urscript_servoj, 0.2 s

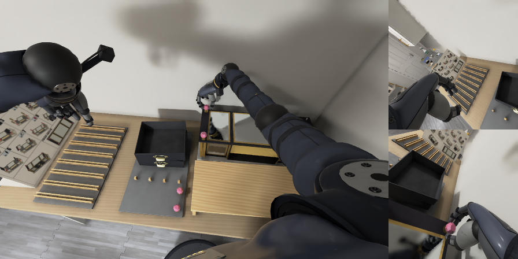R joints 52 27 -24 36 63 -68 -62, 665 -360 205, -7 -7 -99, 69 71 -10, 24, tips 15 27 124, 24 66 125, 6 66 126, -10 40 66, -21 39 60. L joints 99 28 -92 110 63 -103 107, 531 100 475, 0 1 -100, -87 -50 0, 29, tips 15 -25 124, 24 -68 125, 7 -69 125, -10 -40 66, -21 -39 60. Torso joints 922. Base. Head -25 52. Camera 119 -33 827, 56 -26 -79, -43 -90 0
servoj([0.9086, 0.4785, -0.4264, 0.6242, 1.1007, -1.1862, -1.0766]) # right
rq_move(190) # right
set_thumb([0.015, 0.027, 0.124]) # right
set_index([0.024, 0.066, 0.125]) # right
set_middle([0.006, 0.066, 0.126]) # right
set_ring([-0.010, 0.040, 0.066]) # right
set_little([-0.021, 0.039, 0.060]) # right
servoj([1.7279, 0.4941, -1.6018, 1.9163, 1.1064, -1.7923, 1.8749]) # left
rq_move(179) # left
set_thumb([0.015, -0.025, 0.124]) # left
set_index([0.024, -0.068, 0.125]) # left
set_middle([0.007, -0.069, 0.125]) # left
set_ring([-0.010, -0.040, 0.066]) # left
set_little([-0.021, -0.039, 0.060]) # left
set_torso([0.922])
set_base([0.000, 0.000, 0.0000])
set_head([-0.4425, 0.9069])

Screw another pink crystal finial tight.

servoj([0.9329, 0.4690, -0.4297, 0.5781, 1.1093, -1.2039, -1.1282]) # right
rq_move(197) # right
set_thumb([0.015, 0.030, 0.123]) # right
set_index([0.023, 0.063, 0.124]) # right
set_middle([0.006, 0.063, 0.124]) # right
set_little([-0.022, 0.039, 0.059]) # right
servoj([1.7284, 0.4925, -1.6013, 1.9168, 1.1077, -1.7939, 1.8763]) # left
rq_move(178) # left
set_index([0.023, -0.068, 0.125]) # left
set_middle([0.006, -0.068, 0.125]) # left
set_ring([-0.010, -0.040, 0.065]) # left
set_base([0.000, 0.000, 0.0005])
